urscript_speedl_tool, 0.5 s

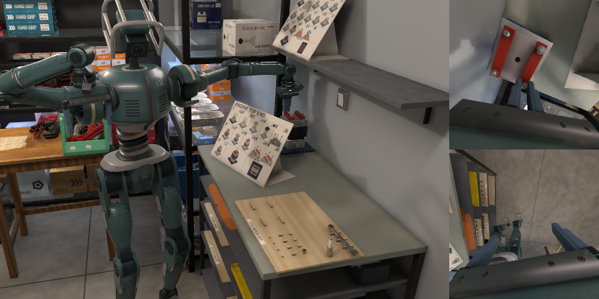R -406 424 1165, 0 100 0, -82 0 -58, 110. L 329 638 2022, 1 100 -1, -90 0 -44, 12. Base. Camera 842, 0 40 92, 100 -1 0

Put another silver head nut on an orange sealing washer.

speedl(in_tool([0.000, 0.000, 0.000, 0.00, 0.00, 0.00]), a=5) # right
rq_move(0) # right
speedl(in_tool([0.000, 0.001, 0.000, 0.01, 0.01, 2.05]), a=5) # left
rq_move(233) # left
set_base([0.000, 0.000, 0.000])
